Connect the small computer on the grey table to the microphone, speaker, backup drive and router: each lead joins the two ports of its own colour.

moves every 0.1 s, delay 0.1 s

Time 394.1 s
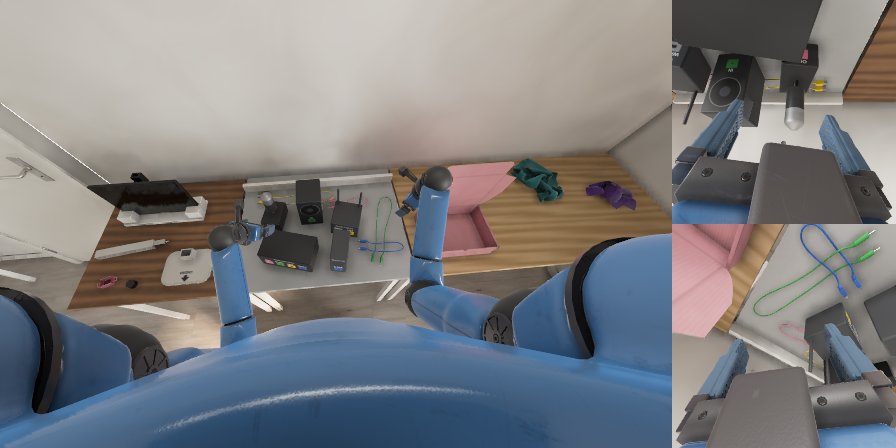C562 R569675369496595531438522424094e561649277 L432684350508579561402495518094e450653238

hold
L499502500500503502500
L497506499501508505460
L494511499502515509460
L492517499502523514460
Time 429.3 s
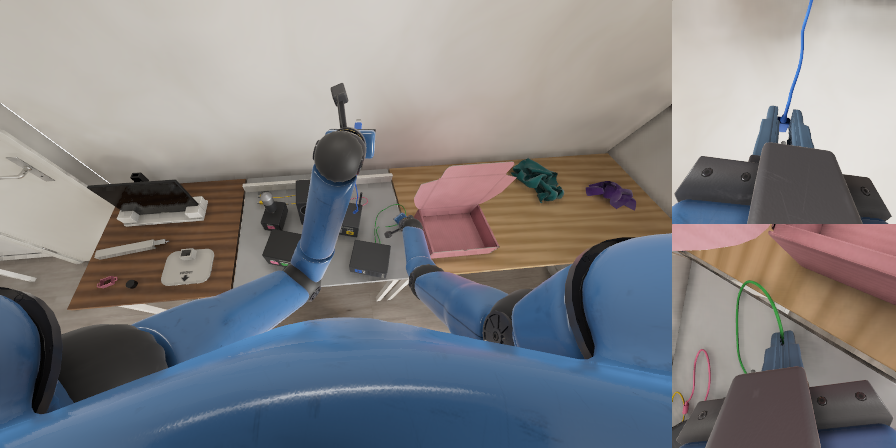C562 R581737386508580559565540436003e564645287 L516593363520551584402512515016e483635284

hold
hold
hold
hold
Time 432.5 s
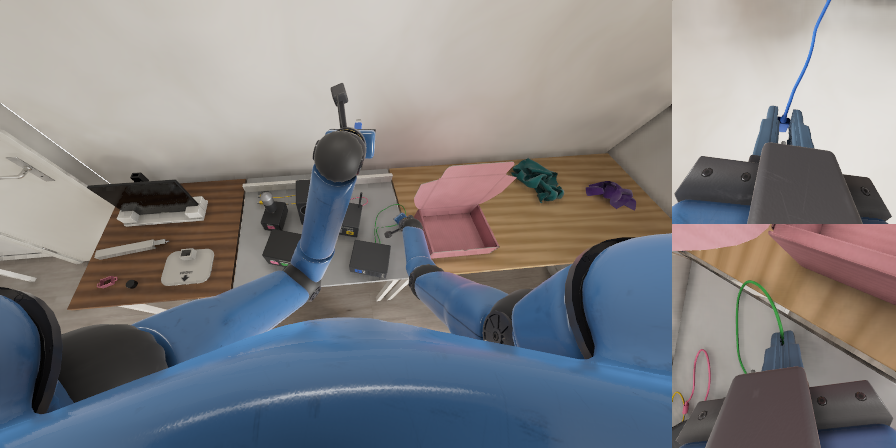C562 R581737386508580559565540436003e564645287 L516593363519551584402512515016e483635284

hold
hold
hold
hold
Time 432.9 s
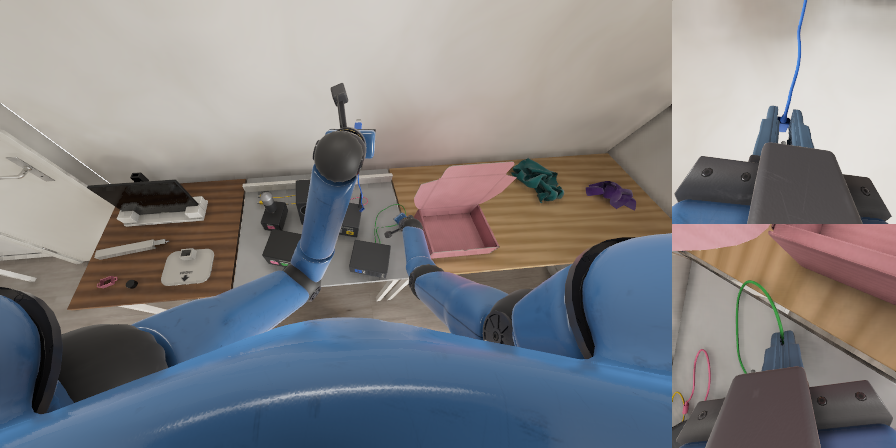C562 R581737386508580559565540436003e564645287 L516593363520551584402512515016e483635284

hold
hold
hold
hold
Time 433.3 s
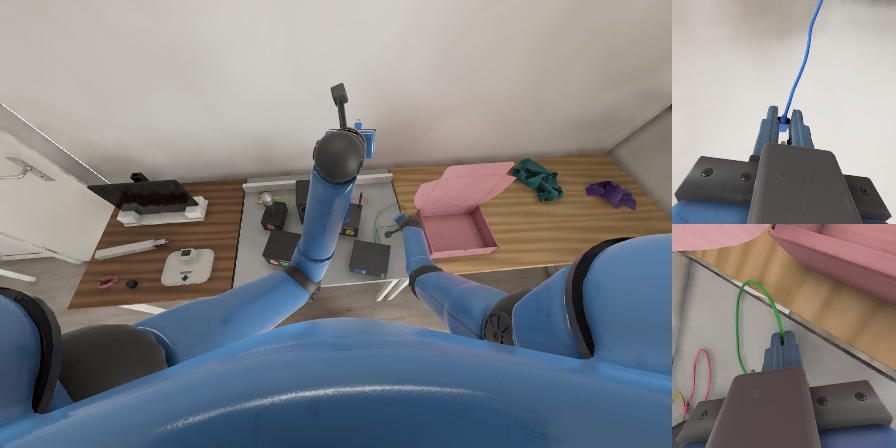C562 R581737386508580559565540436003e564645287 L516593363519551584402512515016e483635284

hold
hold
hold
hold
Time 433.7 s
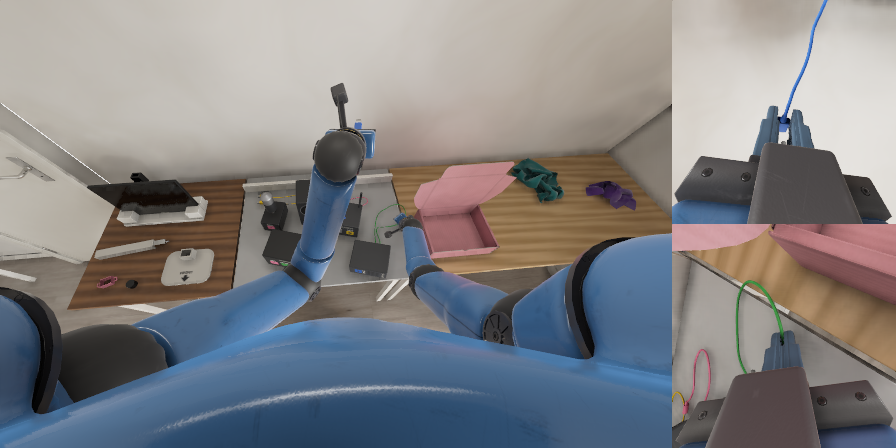C562 R581737386508580559565540436003e564645287 L516593363519551584402512515016e483635284

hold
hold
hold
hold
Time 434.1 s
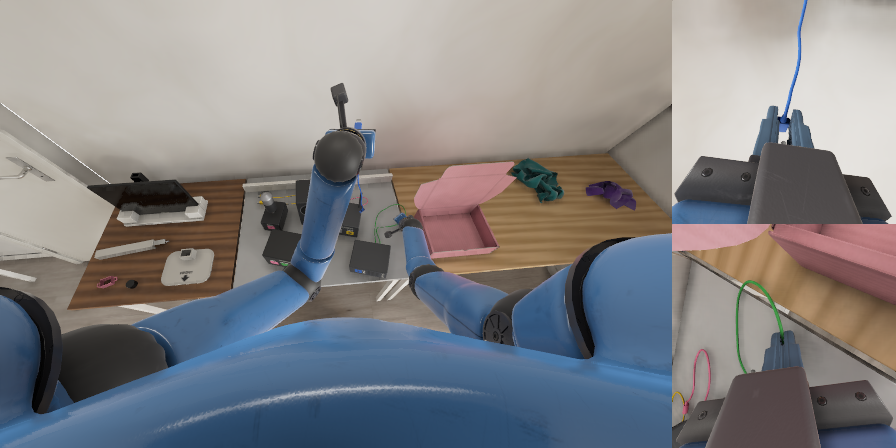C562 R581737386508580559565540436003e564645287 L516593363520551584402512515016e483635284

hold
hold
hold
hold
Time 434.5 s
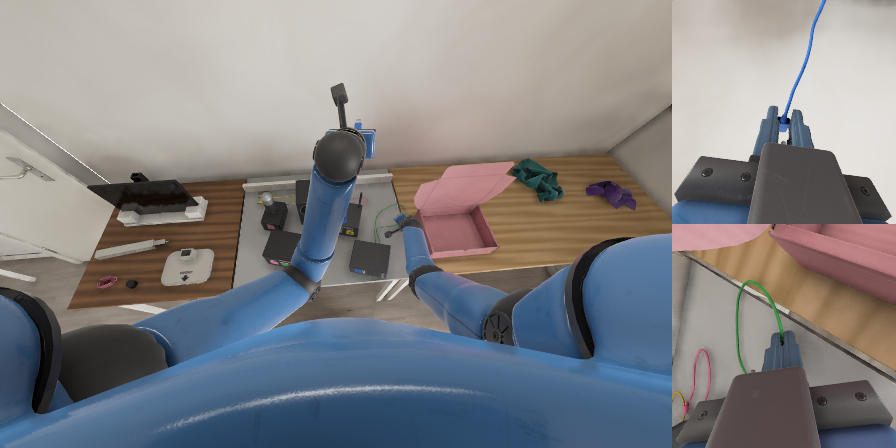C562 R581737386508580559565540436003e564645287 L516593363519551584402512515016e483635284

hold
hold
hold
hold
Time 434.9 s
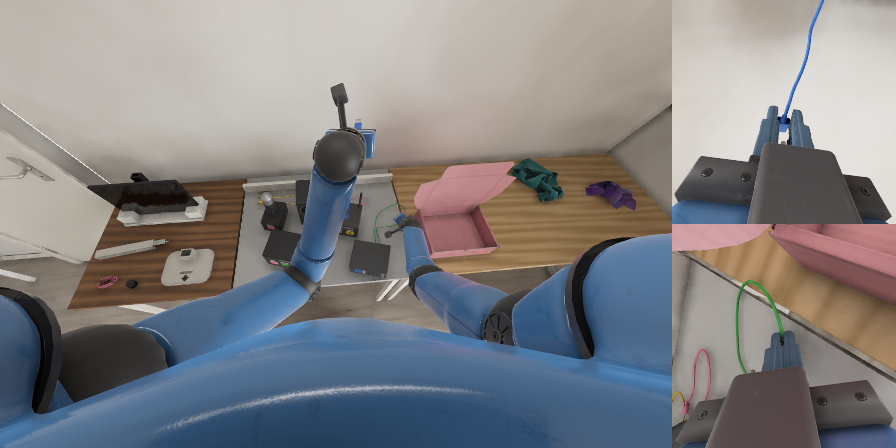C562 R581737386508580559565540436003e564645287 L516593363519551584402512515016e483635284

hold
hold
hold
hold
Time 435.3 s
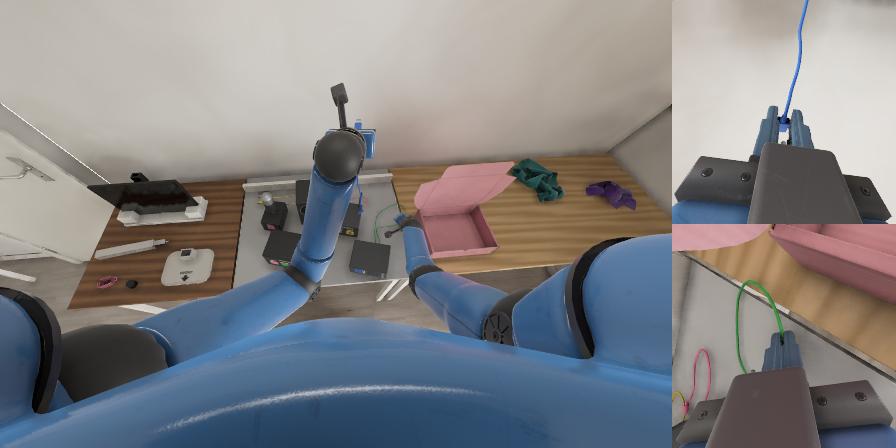C562 R581737386508580559565540436003e564645287 L516593363520551584402512515016e483635284

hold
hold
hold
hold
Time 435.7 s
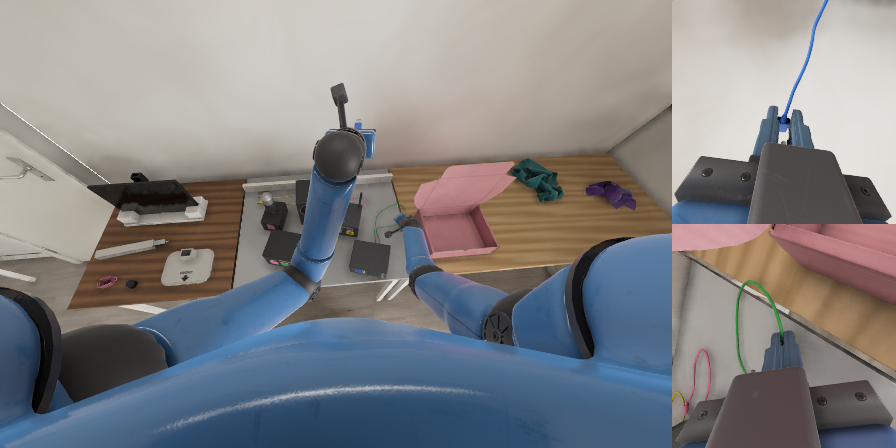C562 R581737386508580559565540436003e564645287 L516593363519551584402512515016e483635284

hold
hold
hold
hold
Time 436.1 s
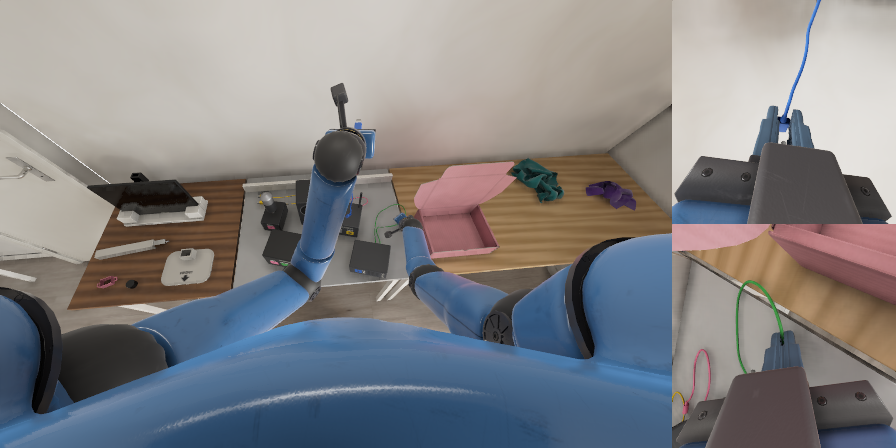C562 R581737386508580559565540436003e564645287 L516593363519551584402512515016e483635284

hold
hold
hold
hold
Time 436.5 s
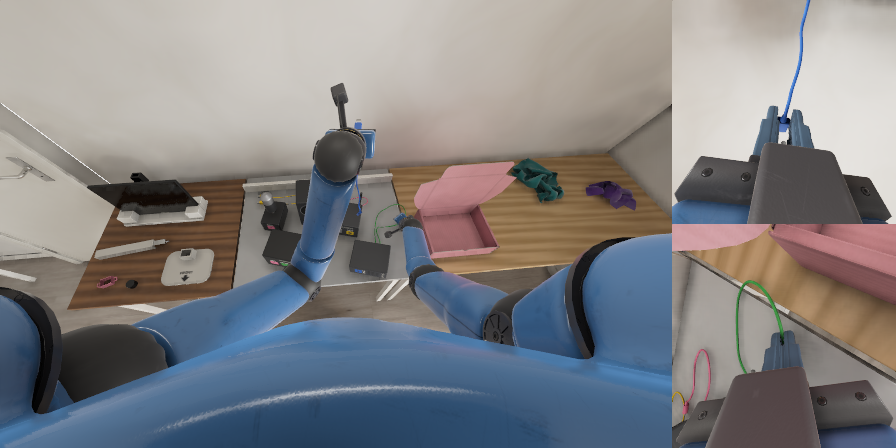C562 R581737386508580559565540436003e564645287 L516593363519551584402512515016e483635284

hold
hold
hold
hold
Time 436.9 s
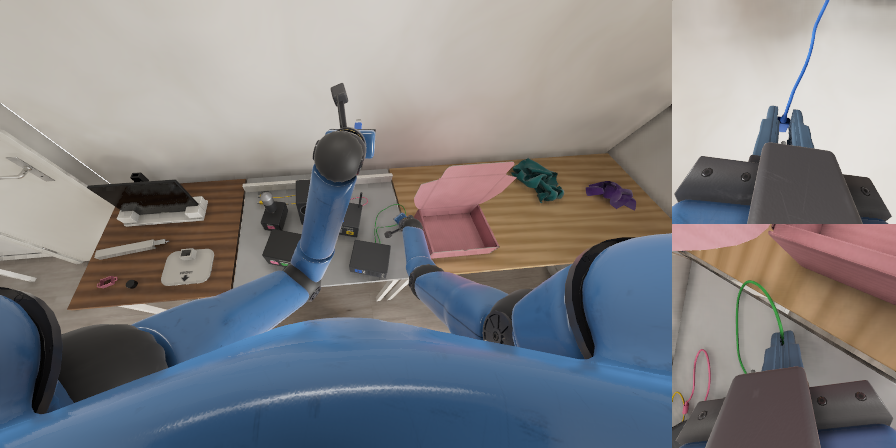C562 R581737386508580559565540436003e564645287 L516593363520551584402512515016e483635284

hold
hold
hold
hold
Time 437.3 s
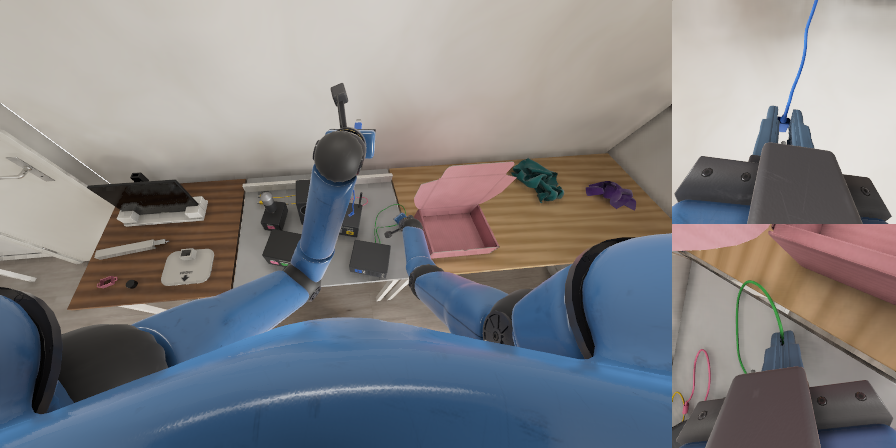C562 R581737386508580559565540436003e564645287 L516593363519551584402512515016e483635284

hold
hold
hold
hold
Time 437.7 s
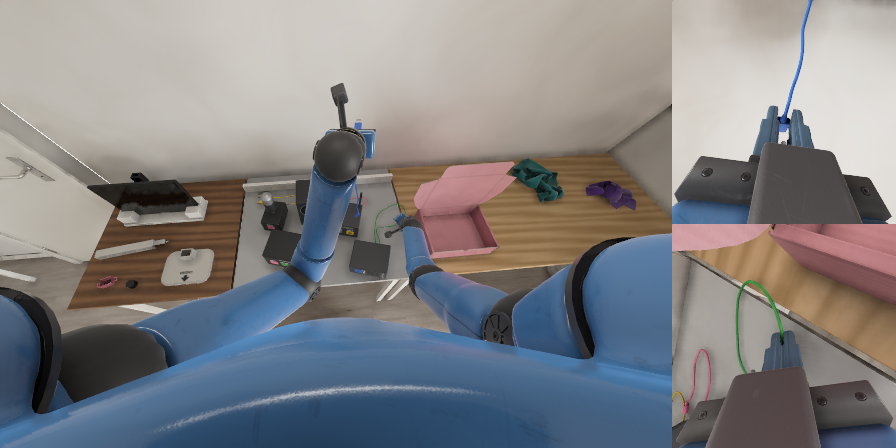C562 R581737386508580559565540436003e564645287 L516593363520551584402512515016e483635284

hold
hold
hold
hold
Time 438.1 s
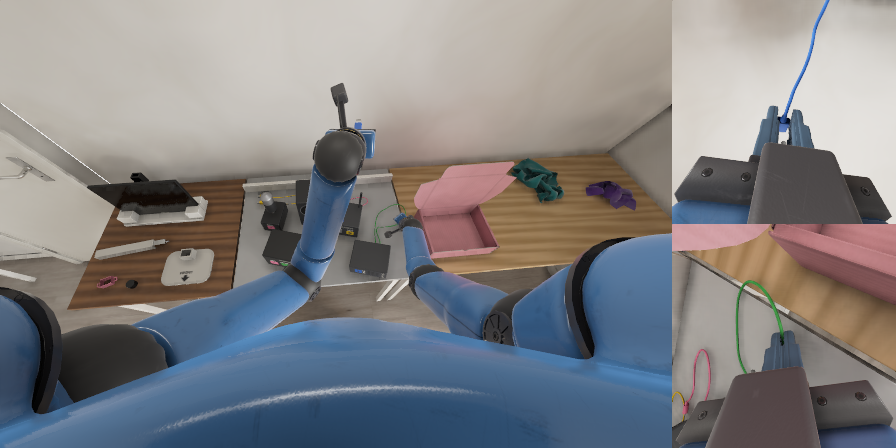C562 R581737386508580559565540436003e564645287 L516593363519551584402512515016e483635284

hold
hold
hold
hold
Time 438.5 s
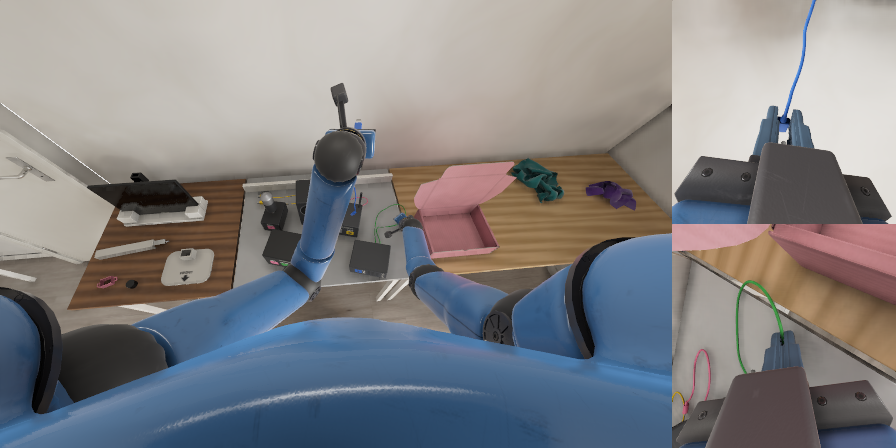C562 R581737386508580559565540436003e564645287 L516593363520551584402512515016e483635284

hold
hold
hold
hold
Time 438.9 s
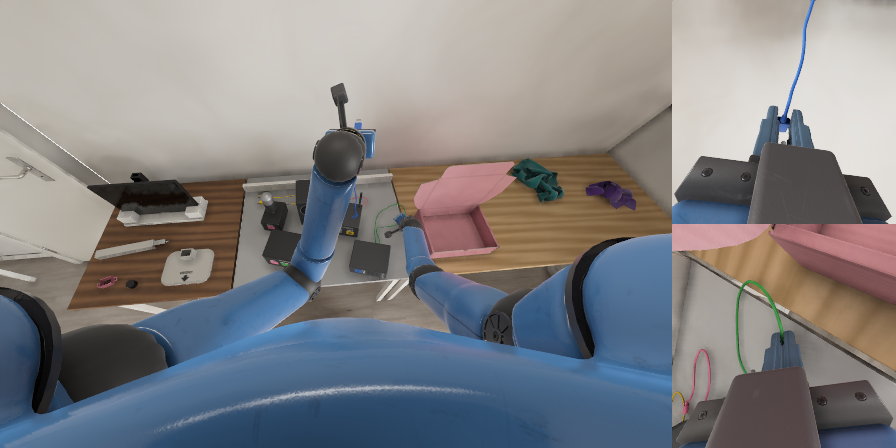C562 R581737386508580559565540436003e564645287 L516593363520551584402512515016e483635284

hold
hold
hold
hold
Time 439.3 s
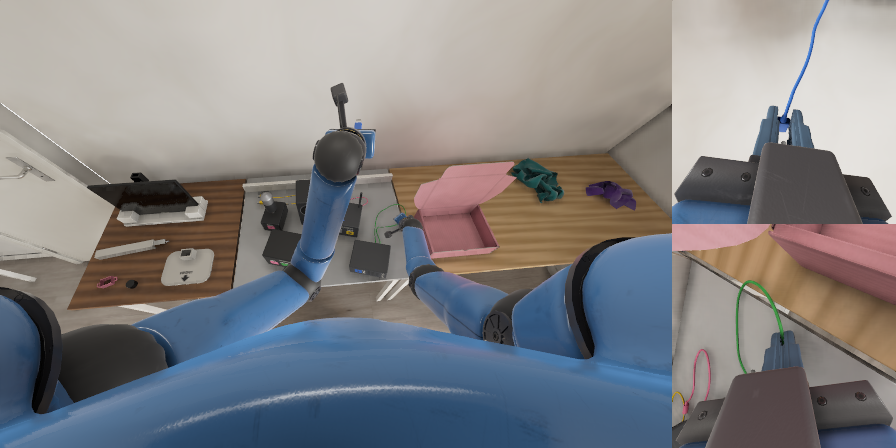C562 R581737386508580559565540436003e564645287 L516593363519551584402512515016e483635284

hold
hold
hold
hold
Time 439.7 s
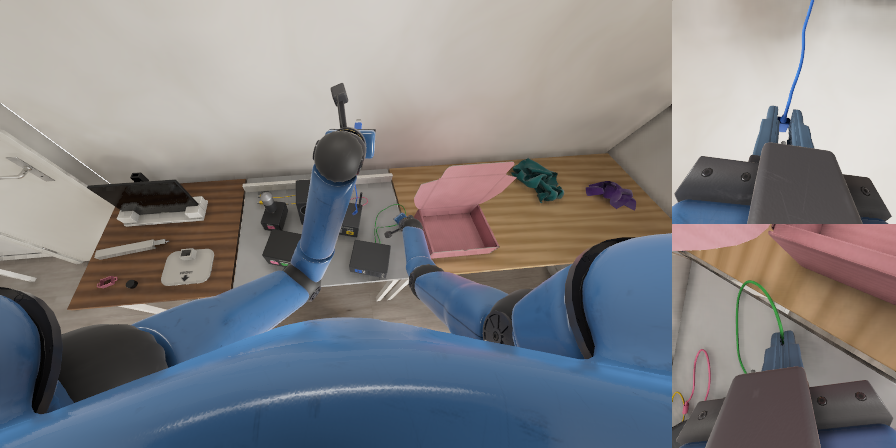C562 R581737386508580559565540436003e564645287 L516593363519551584402512515016e483635284

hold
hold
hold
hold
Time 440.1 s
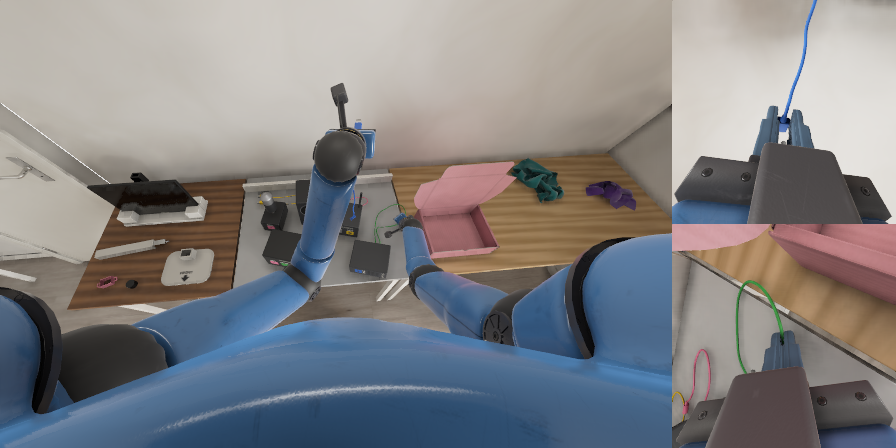C562 R581737386508580559565540436003e564645287 L516593363520551584402512515016e483635284

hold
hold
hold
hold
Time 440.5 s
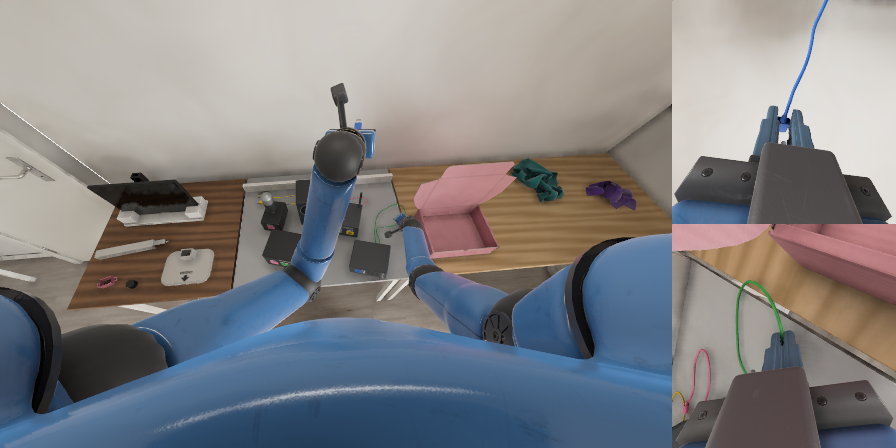C562 R581737386508580559565540436003e564645287 L516593363519551584402512515016e483635284

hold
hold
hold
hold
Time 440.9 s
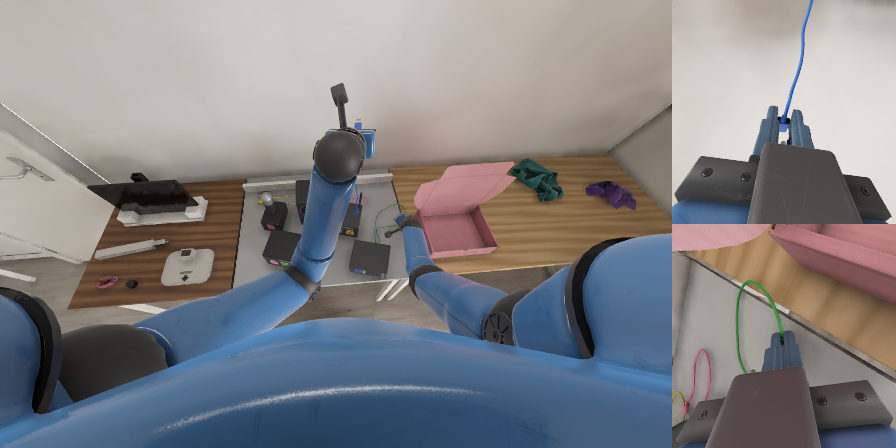C562 R581737386508580559565540436003e564645287 L516593363519551584402512515016e483635284

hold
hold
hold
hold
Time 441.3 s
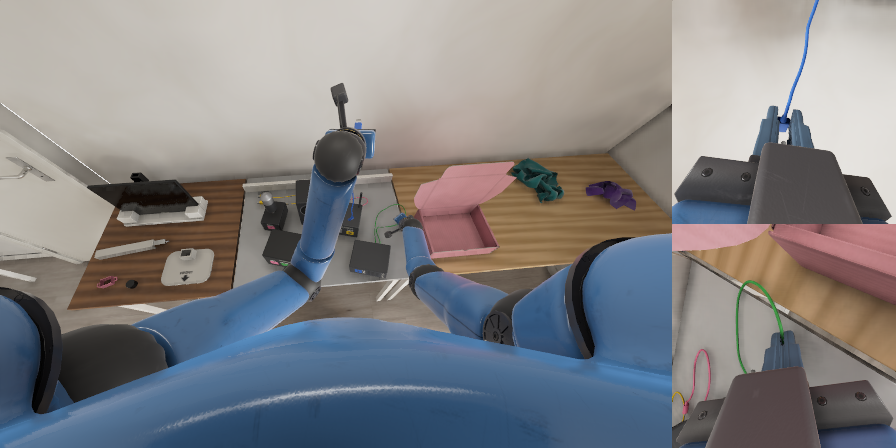C562 R581737386508580559565540436003e564645287 L516593363519551584402512515016e483635284

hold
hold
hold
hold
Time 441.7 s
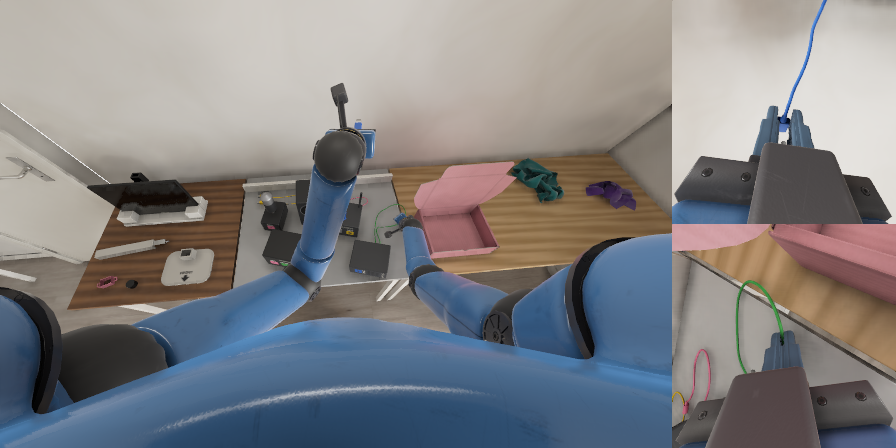C562 R581737386508580559565540436003e564645287 L516593363519551584402512515016e483635284

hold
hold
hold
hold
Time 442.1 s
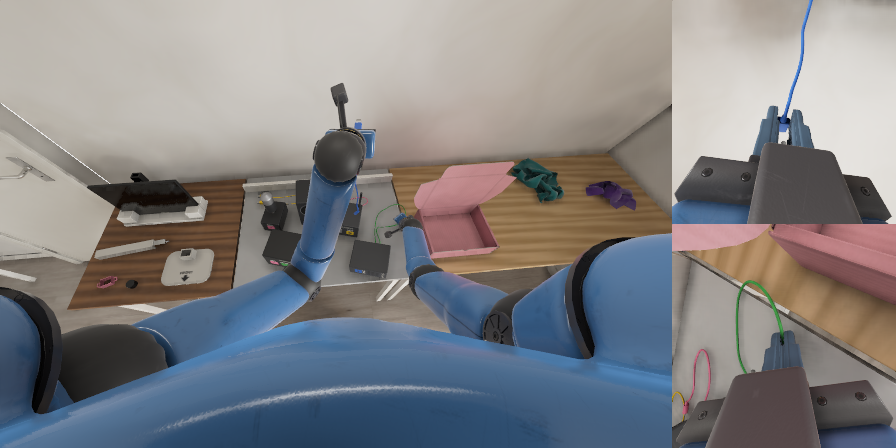C562 R581737386508580559565540436003e564645287 L516593363519551584402512515016e483635284

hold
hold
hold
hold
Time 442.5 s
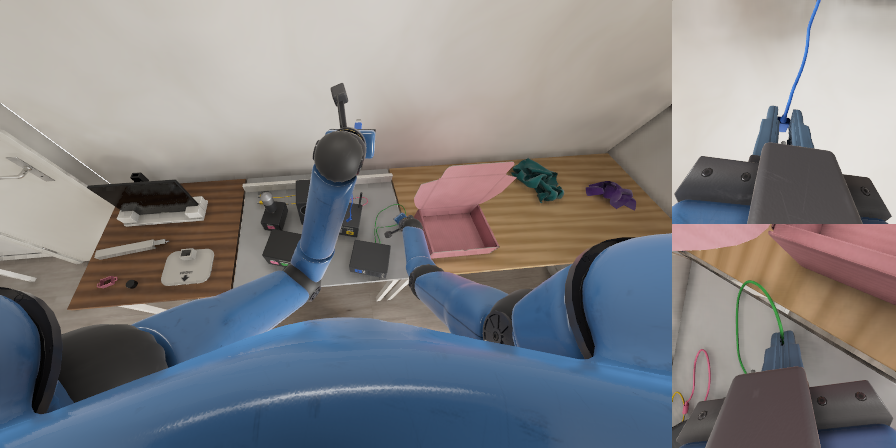C562 R581737386508580559565540436003e564645287 L516593363519551584402512515016e483635284

R500499500500500500527
hold
hold
hold
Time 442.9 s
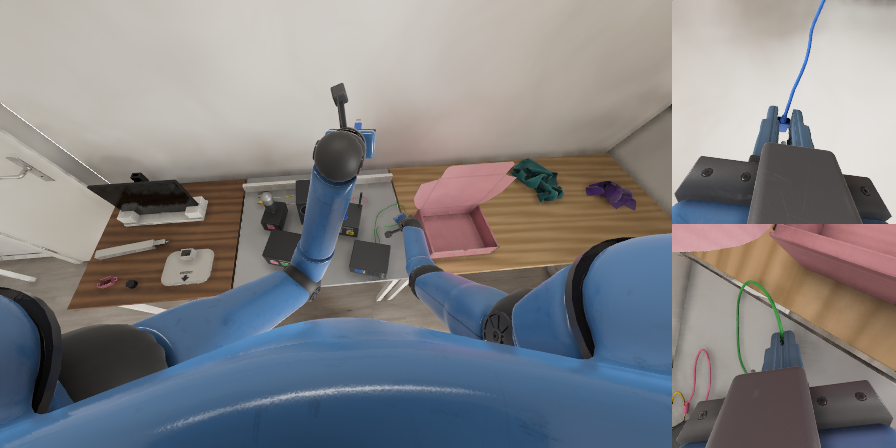C562 R581737386508580559565540436016e564645287 L516593363519551584402512515016e483635284

hold
hold
hold
R500498498
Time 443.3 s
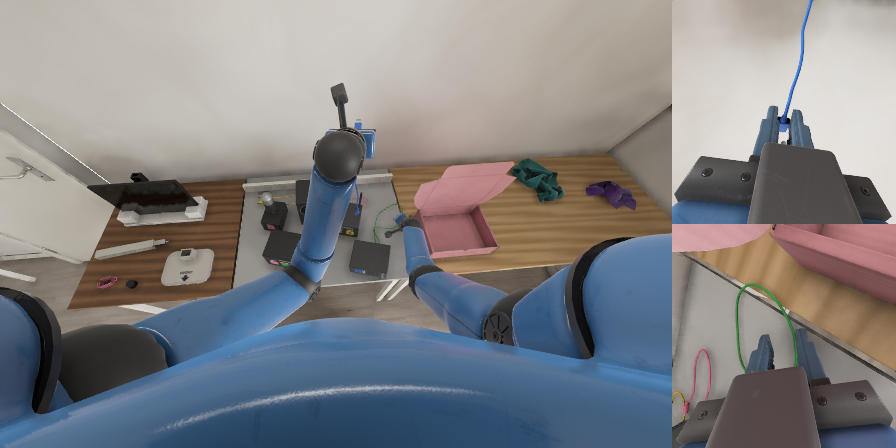C562 R581737386508580559565540436030e564645287 L516593363519551584402512515016e483635284

R500493496
R499486493
R498478489
R497474487 L498500499500499499500
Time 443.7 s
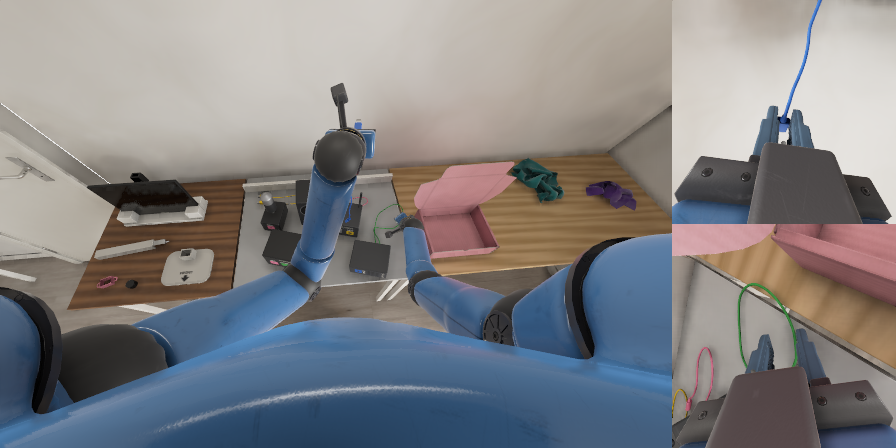C562 R581734385508581559565540436030e563647281 L516593363520551584402512515016e483635284

R497473487 L496500499499498497500
R495476490 L490501500498495491500
R493481494501500501500 L482503502496492483500
R491486498 L476505502494489477500
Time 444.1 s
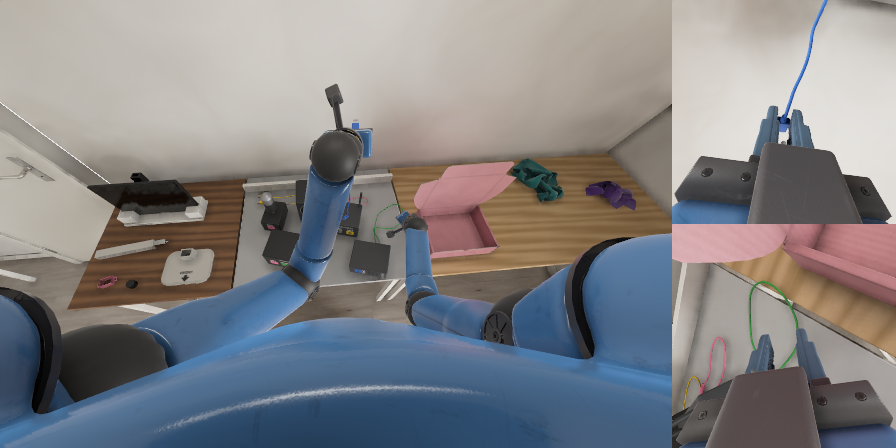C561 R579722379508580559565541436030e560651269 L513594363520550584403523509016e479636284

R490488500500500502500 L472506502492487473500
R490488500500499502500 L470506503492487472500
R490488499501499502500 L470506502492486472500
R490488499 L471506502491486472500
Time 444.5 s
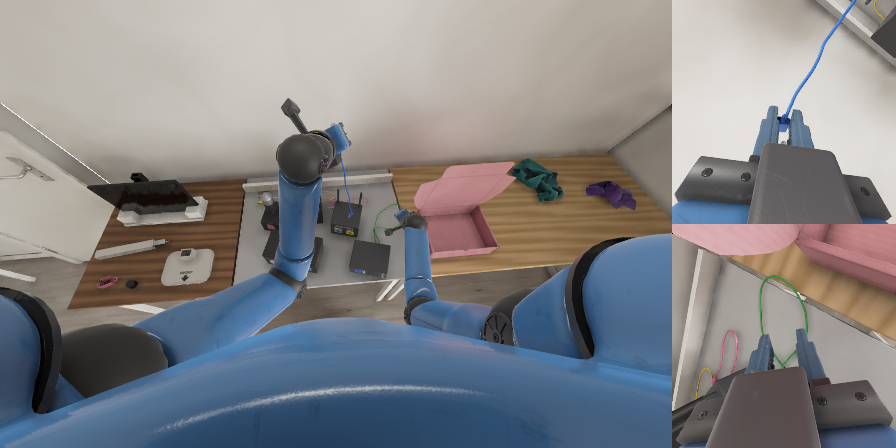C562 R575717378506580559564542436030e560652266 L502596363524551583417555490016e472639284

R490488499500500501500 L471506502491487472500
R490489499500499502500 L470505502491486472500
R490489499501499502500 L470506502490486473500
R491489500 L471506502490487473500
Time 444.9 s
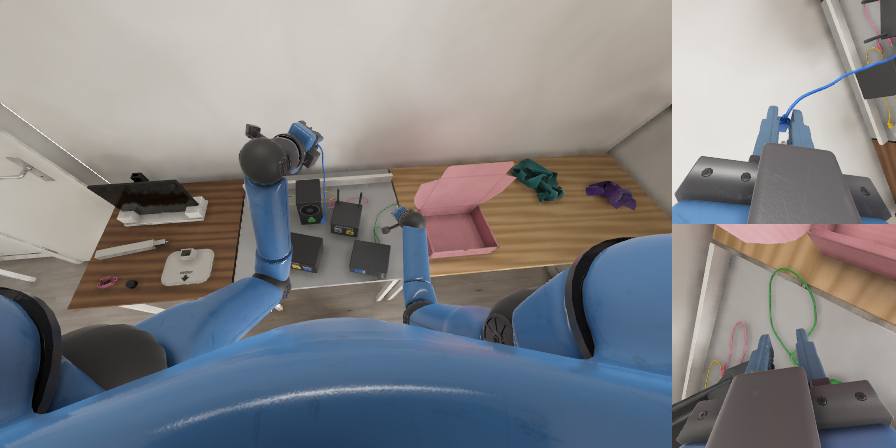C562 R571712378504580560564544437030e559652265 L489599364529550582453582467016e462641283

R491489499500500501500 L471505502490487472500
R491489499500499502500 L471505502489486472500
R491489499501499502500 L471506502489486473500
R491490499 L471506502489487474500
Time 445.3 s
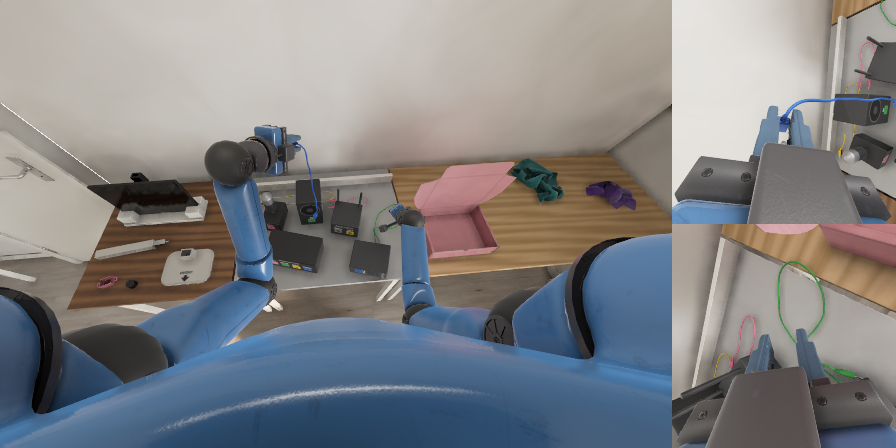C562 R567707378501580560563546438030e558652263 L476602365533549580499585448016e453643281

R492491499500500501500 L472505502489488475500
R494492500500500501500 L477504502491490479500
R495495500 L485503501494493486500
R497497500 L493501501496496493500
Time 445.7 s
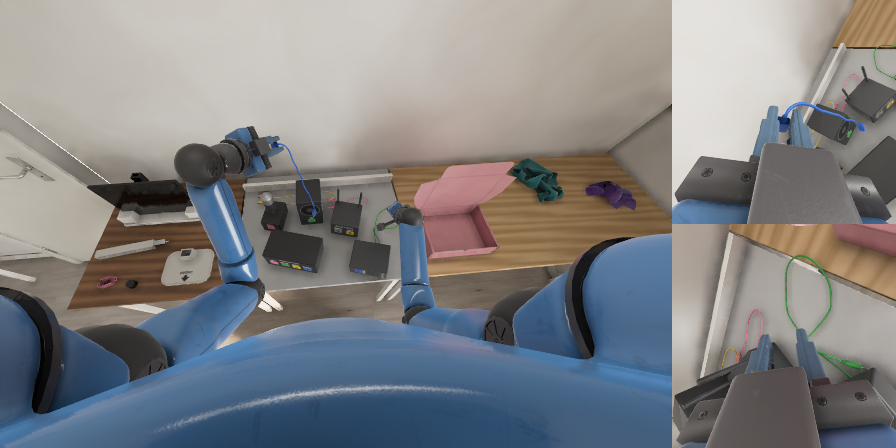C562 R563702378500579561563548438030e558653262 L463604366538548579541568439016e445644279

L498500500
L500500500500500500500
hold
hold
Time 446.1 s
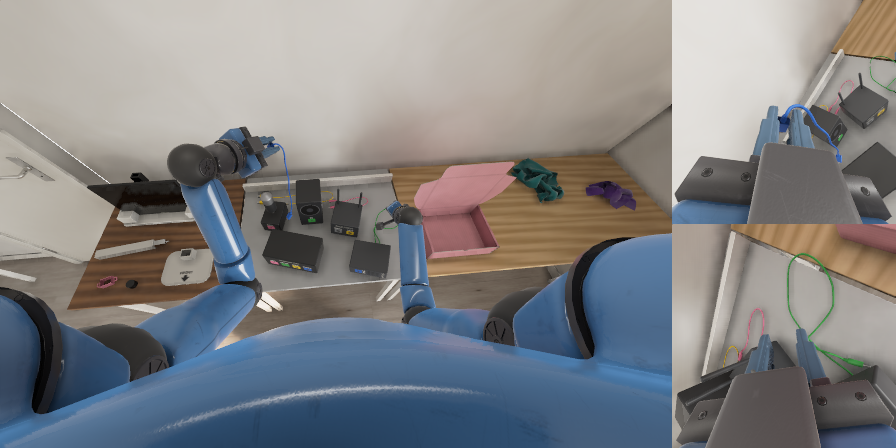C562 R562702377500579561563548438030e558653262 L462604366538549579545564438016e445644279

hold
hold
hold
B498499500
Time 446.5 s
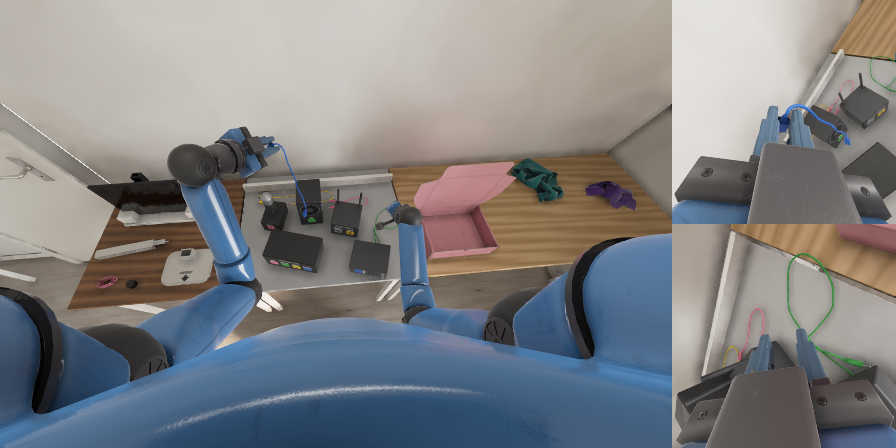C562 R562702377500579561563548438030e558653262 L462605366538548579545565439016e445644279

B491495500
B481489500
R502498497501500501500 B471483500
L505495493501500500500 B463479500
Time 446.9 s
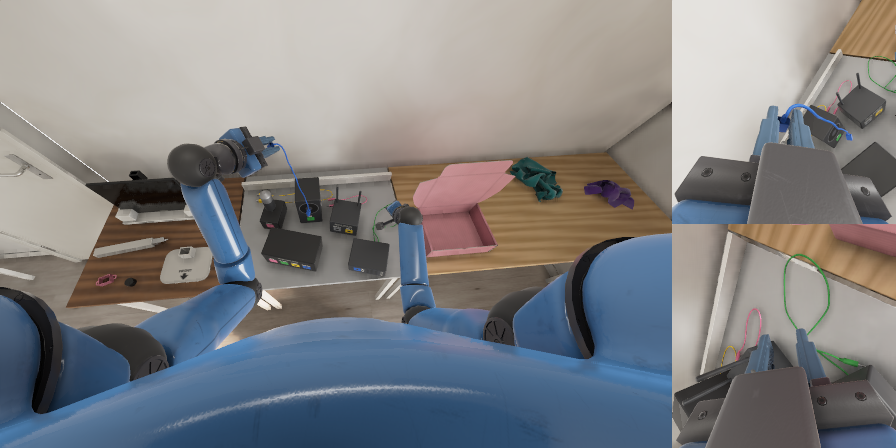C562 R563703376500580561563547438030e559652260 L462605366538549578545564438016e446644277

L505495492 B458476500
B456474500
B457475501
B461477501
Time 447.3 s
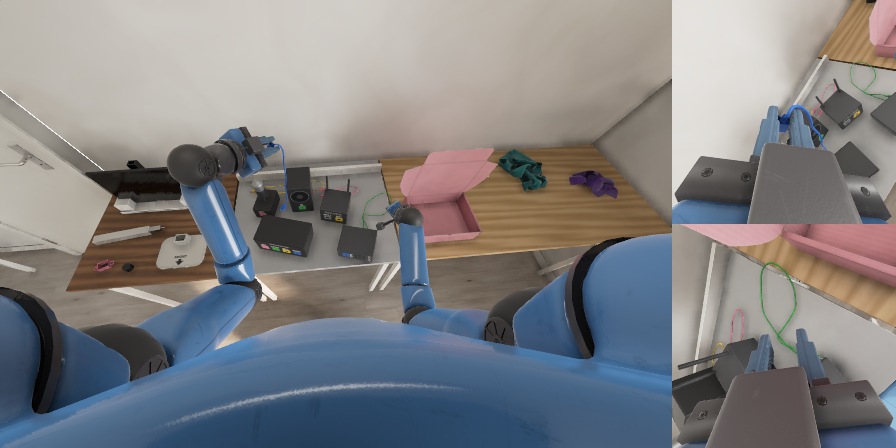C561 R562702378499579562562549439030e559653260 L462604367538548579545565439016e446644278

B467481500
B475485500
B484491500
hold
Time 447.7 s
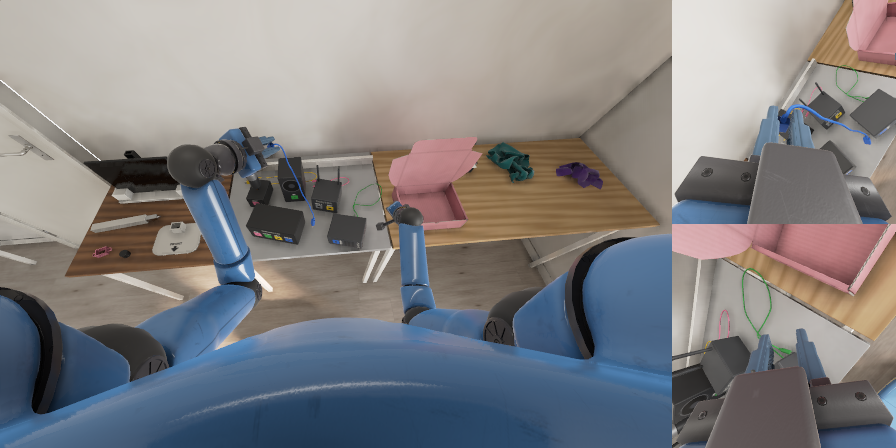C561 R562702378499579562562549439030e557653262 L462604367538548579545565439016e444644279

hold
hold
hold
hold
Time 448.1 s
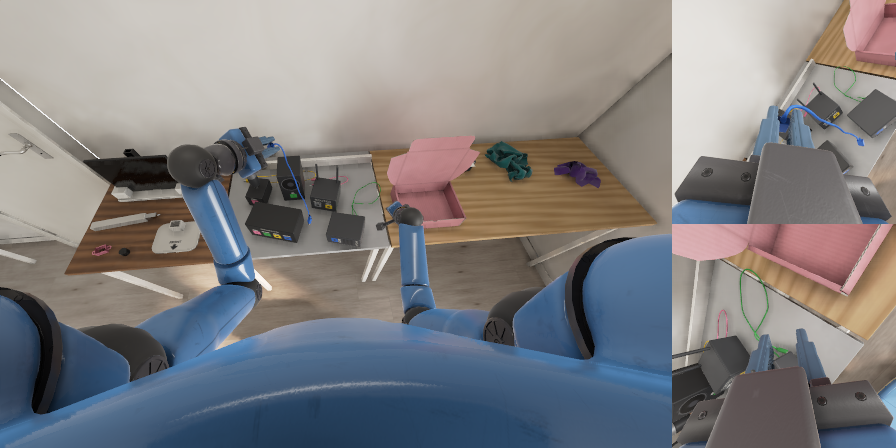C562 R563702377499579562562548439030e558653261 L462604366538548579545565439016e445644279

hold
hold
hold
hold
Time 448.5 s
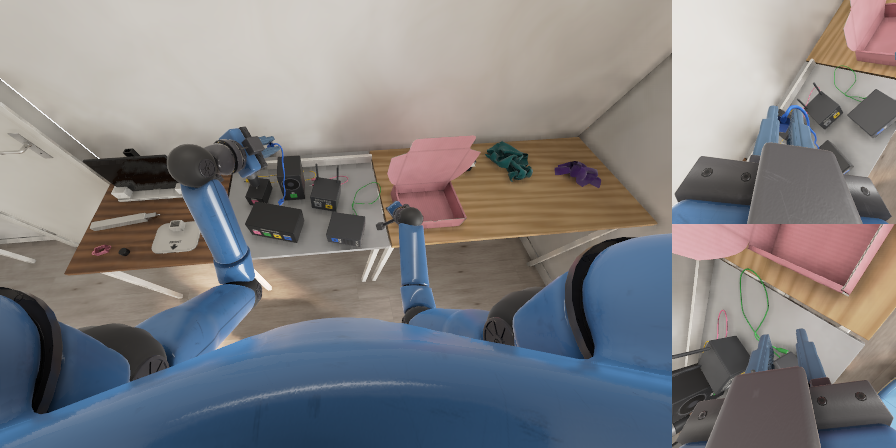C561 R562702378499579562562549439030e557653262 L462604366538548579545565439016e444644279

hold
hold
hold
hold
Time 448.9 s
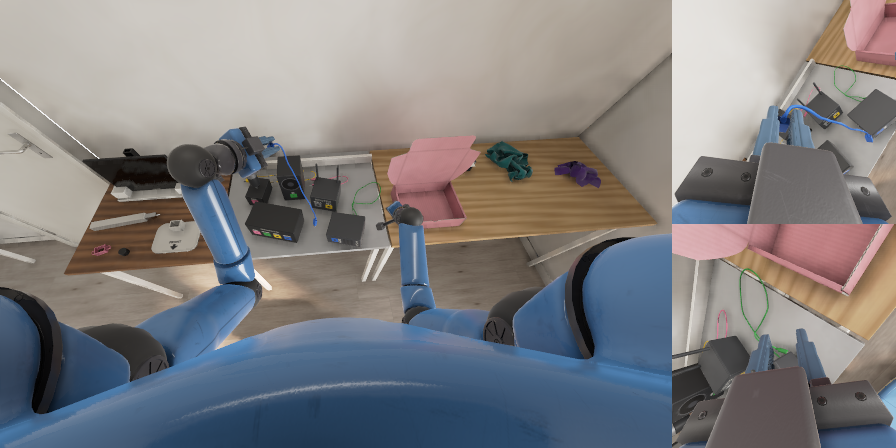C562 R563702377499579561562548438030e558653261 L462605366538548579545565439016e445644278

hold
R500503499e500504500 L500503499e500504500
R500511500e500511500 L500511500e500511500
R500518500e500518500 L500518501e500518500
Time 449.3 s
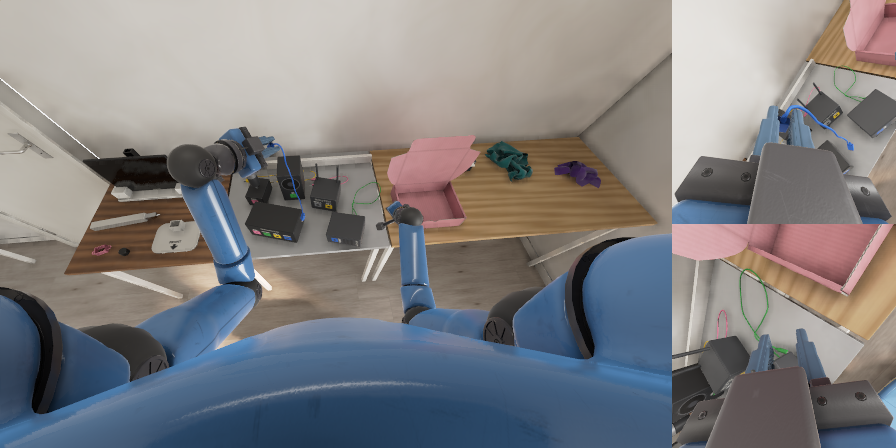C561 R562702378499579562562549439030e558653262 L462604366538548579545565439016e444644279

R500523501e500521500 L500523501e500522498
R500526500e500521500 L500525500e500523496
R500524500e500520500 L500524499e500522496
R500520499e500520500 L500520499e500520499
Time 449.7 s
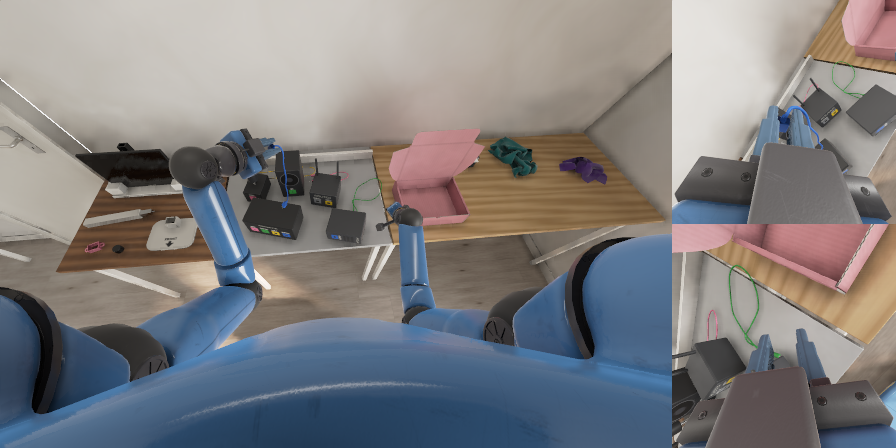C562 R563704377499579561562548438030e558653261 L462606366538548579545565439016e445645277

R500518499e500520500 L500518499e500519501
R500518500e500520500 L500518500e500519501
R500519500e500520500 L500519500e500519501
R500520500e500520500 L500520500e500520500
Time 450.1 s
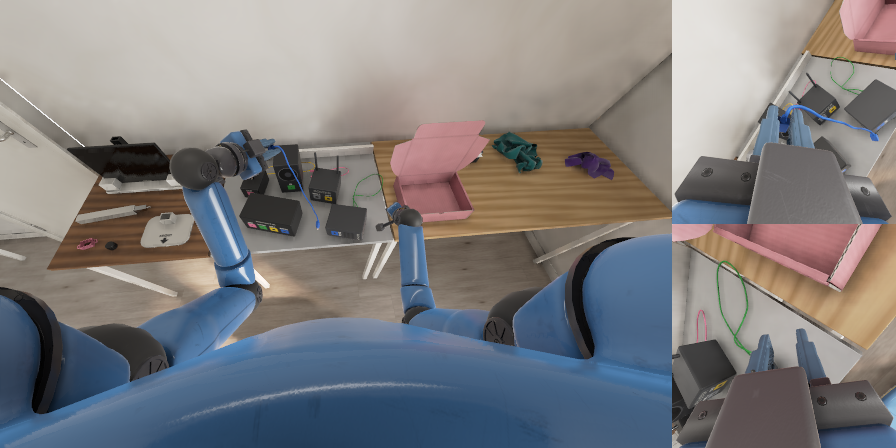C562 R562704377499579562562549439030e558653262 L462606366538548579545565439016e445645277

R500519500e500520500 L500518500e500519501
R500514500e500520500 L500514500e499517505
R500506500e500514500 L500507499e499511506
L500501499
